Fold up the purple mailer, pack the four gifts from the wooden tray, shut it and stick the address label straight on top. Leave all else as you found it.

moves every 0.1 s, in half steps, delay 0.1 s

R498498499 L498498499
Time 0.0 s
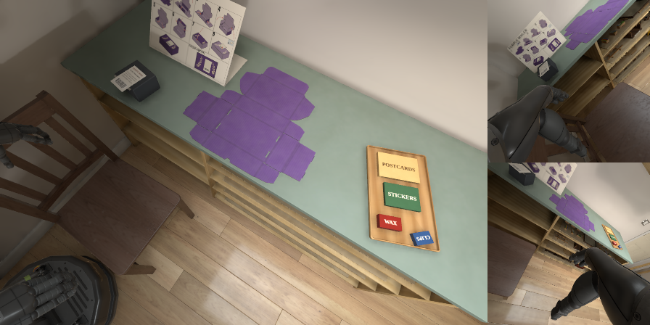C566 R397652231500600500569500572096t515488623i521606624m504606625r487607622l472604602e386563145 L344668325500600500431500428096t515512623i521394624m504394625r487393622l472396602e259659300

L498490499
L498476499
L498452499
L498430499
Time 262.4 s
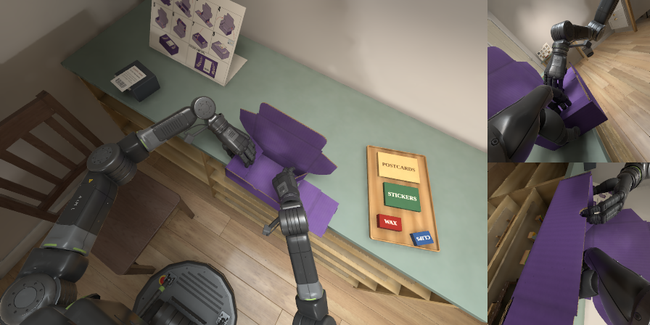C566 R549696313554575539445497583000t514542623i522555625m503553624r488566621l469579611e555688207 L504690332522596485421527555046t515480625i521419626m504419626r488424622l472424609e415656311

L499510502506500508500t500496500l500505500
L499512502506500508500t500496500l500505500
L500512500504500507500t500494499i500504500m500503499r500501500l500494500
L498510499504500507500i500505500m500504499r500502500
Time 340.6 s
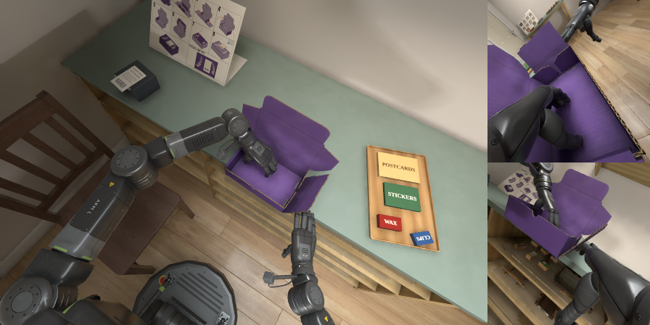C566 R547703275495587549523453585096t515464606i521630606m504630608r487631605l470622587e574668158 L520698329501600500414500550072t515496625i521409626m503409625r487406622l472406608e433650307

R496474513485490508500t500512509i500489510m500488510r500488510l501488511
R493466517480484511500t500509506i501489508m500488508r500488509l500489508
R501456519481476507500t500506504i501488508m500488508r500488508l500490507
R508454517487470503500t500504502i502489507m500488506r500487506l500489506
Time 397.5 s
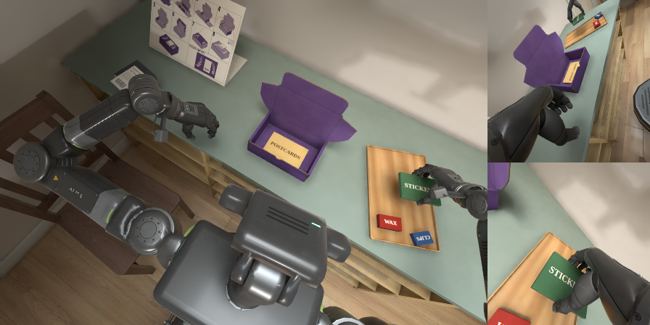C566 R647674305500600500519500598083t516497625i521595626m504595625r487595622l473592608e636638205 L474661340500600500403500478039t515480624i521426626m504427625r488426621l473423609e384640305

R414482555500510500500e501482554
R405482556500510500500e499476562
R402482553501510498500
R402486545500510500500
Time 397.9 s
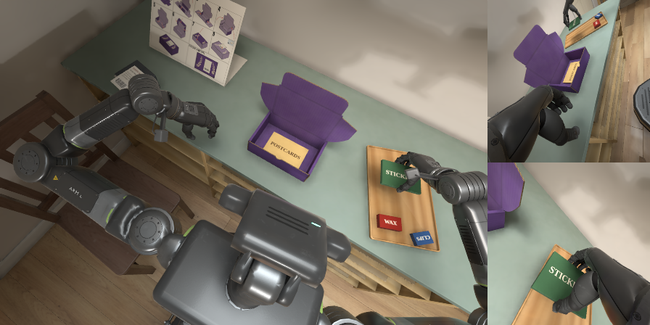C566 R631671316500600500526500597083t516497625i521595626m504595625r487595622l473592608e636635215 L474661340500600500403500478039t515480624i521426626m504427625r488426621l473423609e384640305

R399488534500510500500
R395492518500510500500
R391494503500508500500
R389496496502508501500e485482552
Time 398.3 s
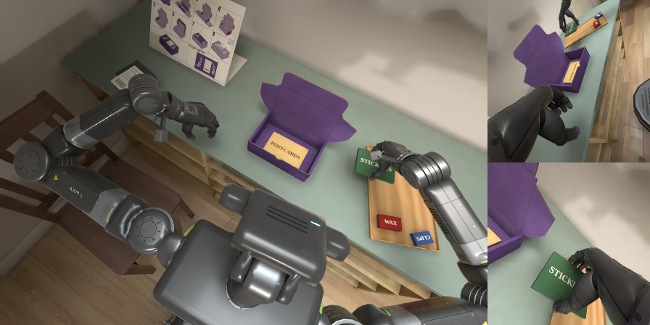C566 R610670323500600500532500595083t516497625i521595626m504595625r487595622l473592608e635632228 L474662340500600500403500478039t515480624i521426626m504427625r488426621l473423609e384640305

R388498500500508500500e480476563
R392500509500510500500e473474575
R399500528500510500500
R405498544499510502500
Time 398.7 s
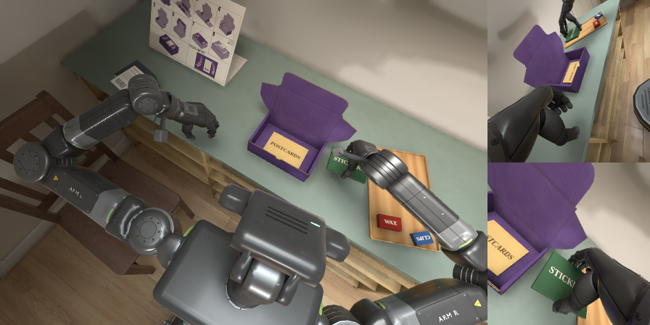C566 R588670324501600500538500592083t516497625i521595626m504595625r487595622l472592608e631628241 L473662340500600500403500478039t515480624i521426626m504427625r488426621l473423609e384640305

R408500555499510502500
R410500560500510500500
R407500563500510500500e420486598
R410502562500510500500e417488589
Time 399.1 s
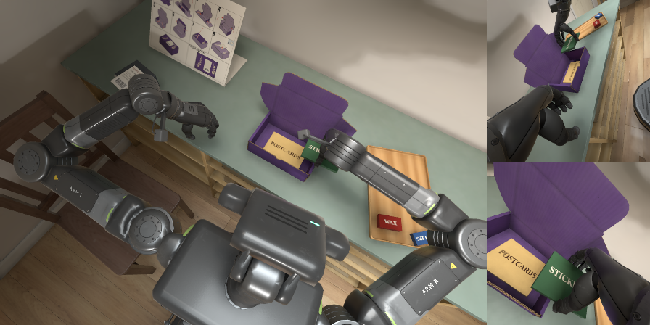C566 R569670334500600500545500589083t516497625i521595626m504595625r487595622l472592608e619625261 L473662340500600500403500478039t515480624i521426626m504427625r488426621l473423609e384640305

R417508558502510501500e418492577
R430522549502508501500t498520501i499490501r501496500
R449540535502506501500
R469558520502504501500
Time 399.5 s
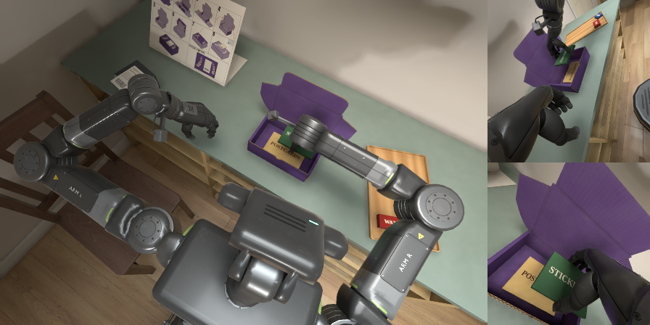C566 R552672347500600499551500586083t515497625i521595626m504595625r487595622l473592608e603624277 L473662340500600500403500478039t515480624i521426626m504427625r488426621l473423609e384640305

R487566509
R498566501
R501560498500500500500
R499548496e496522505
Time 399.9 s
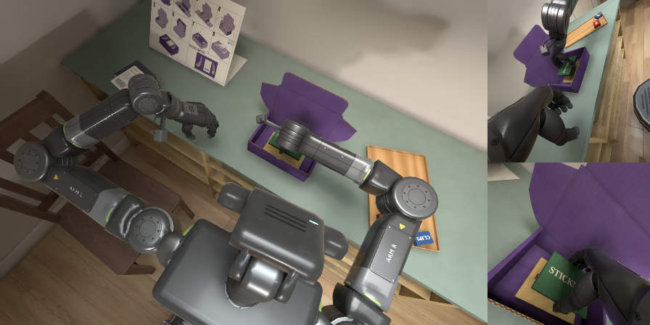C566 R548685350500600500553500585083t515497624i521595626m504595625r487595622l473592608e599632281 L473662340500600500403500478039t515480624i521426626m504427625r488426621l473423609e384640305

R499536498
R501524496
R501516496
R502508499
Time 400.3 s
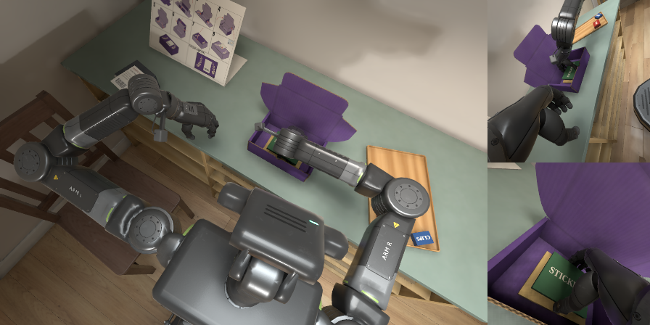C566 R547694350500600499552500585083t515497624i521595626m504595625r487595622l473592608e599636282 L473662340500600500403500478039t515480624i521426626m504427625r488426621l473423609e384640305

Rt500519501r500495501
R501498498
hold
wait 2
Rt500515501i500492501m500495500r500497500
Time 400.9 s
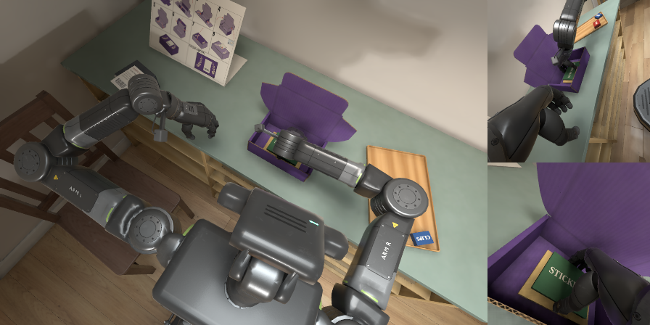C566 R548695350500600500553500585083t515497624i521595626m504595625r487595622l473592608e599636282 L473662340500600500403500478039t515480624i521426626m504427625r488426621l473423609e384640305

Rt500505500i500497500m500498500r500499500
Rt500499500i500501500m500501500r500501500
Rt500499500i500502500m500502500l500501499
Rt500499500i500502500m500502500r500502500l500502499
Rt500499500i500502500m500503500r500503500l500504499
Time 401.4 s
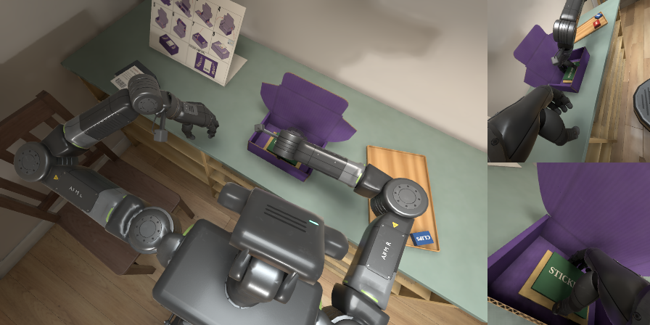C566 R547695350500600500552500585087t515495624i521597626m504597625r487596622l473591608e599636282 L473662340500600500403500478039t515480624i521426626m504427625r488426621l473423609e384640305

Rt500495500i500504500m500507500r500507500l499507497
Ri500505500r500507500l499510495
Ri500504499m500504500l499508496
hold
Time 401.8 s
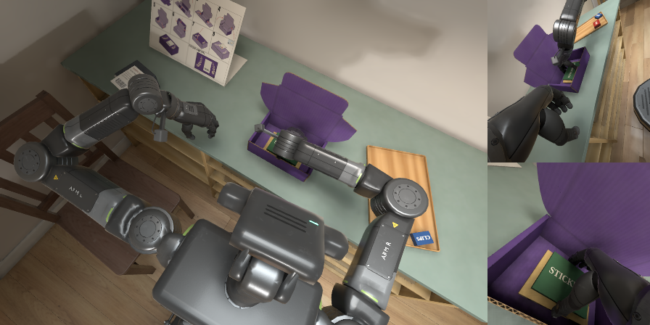C566 R547695350500600500553500585096t515490624i521602625m504603625r487603622l472600604e599637282 L473662340500600500403500478039t515480624i521426626m504427625r488426621l473423609e384640305

Rr501501500
Ri500501500
hold
hold
hold
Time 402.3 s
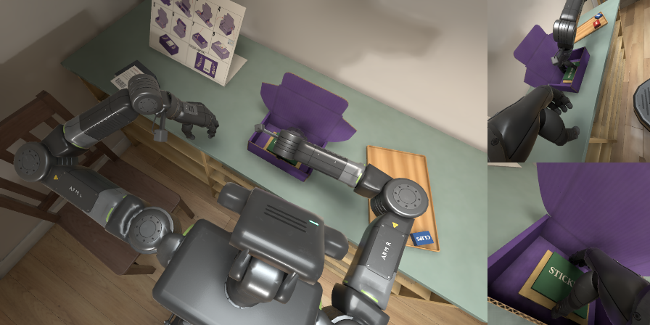C566 R548695350500600500553500585096t515490624i521604625m504604625r488605622l472603603e599637282 L473662340500600500403500478039t515480624i521426626m504427625r488426621l473423609e384640305

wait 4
R501492498
R501484498
R501466498
R501448496
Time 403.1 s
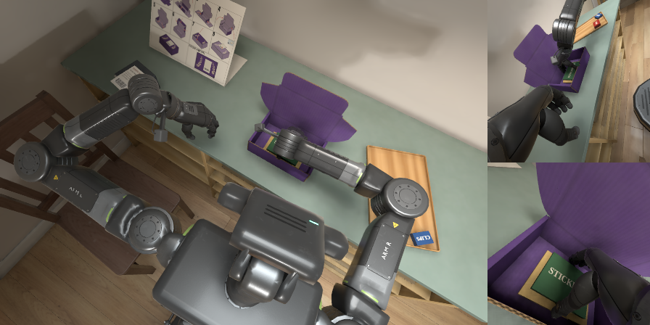C566 R547694350500600500553500585096t515490624i521604625m504604625r488605622l472603603e599636282 L473662340500600500403500478039t515480624i521426626m504427625r488426621l473423609e384640305

R501426496e497456495
R504416495
R516414488
R534428474500496500500
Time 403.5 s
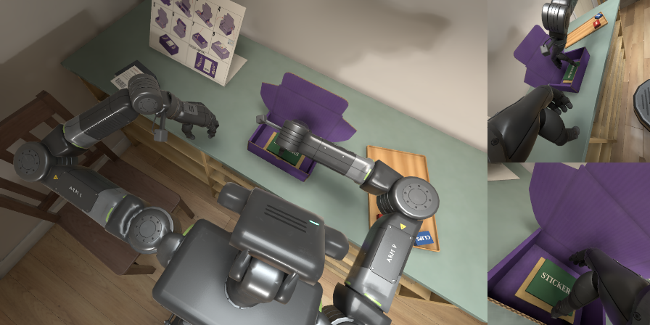C566 R548681350500600500553500585096t515490624i521604625m504604625r488605622l472603603e599629281 L473661340500600500403500478039t515480624i521426626m504427625r488426621l473423609e384640305

R558450456500492500500
R578472443500490500500
R591486434500490500500e583500419
R594492431500490500500e582504409
